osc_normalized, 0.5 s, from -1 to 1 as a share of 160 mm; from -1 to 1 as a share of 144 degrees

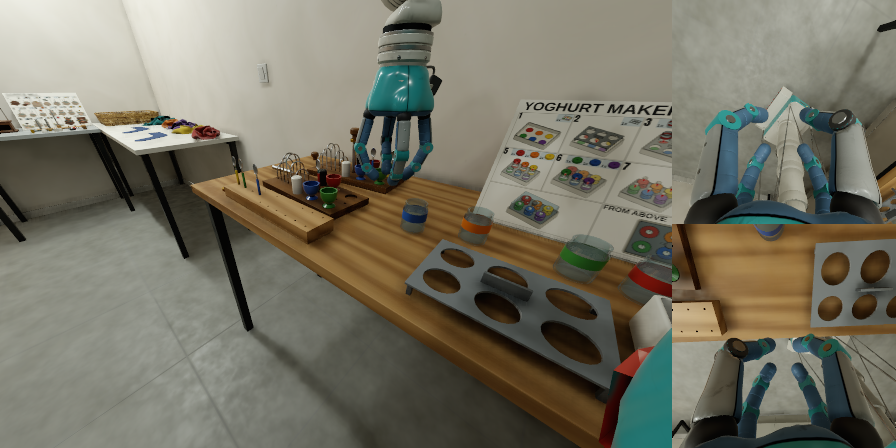R 368 -309 182, 0 0 -100, -82 58 0, 30, tips 0 -22 123, 22 0 123, 0 22 123, -22 0 123. L 364 316 180, 1 -1 -100, 99 -15 1, 49, tips 0 31 123, 31 0 123, 0 -31 123, -32 0 123. Base. Head -36 30. Camera 149 -53 284, 70 -51 -50, -59 -81 0

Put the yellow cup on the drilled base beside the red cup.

[-0.006, -0.002, -0.002, 0.000, 0.000, 0.000, 0.53, 0.000, 0.000, 0.000, 0.000, 0.000, 0.000, 0.000, 0.000, 0.000, 0.000, 0.000, 0.000, 0.003, -0.003, -0.001, 0.000, 0.000, 0.000, 0.21, 0.000, 0.000, 0.000, 0.000, 0.000, 0.000, 0.000, 0.000, 0.000, 0.000, 0.000, 0.000, -0.044, 0.060, -0.087, 0.000, 0.000]
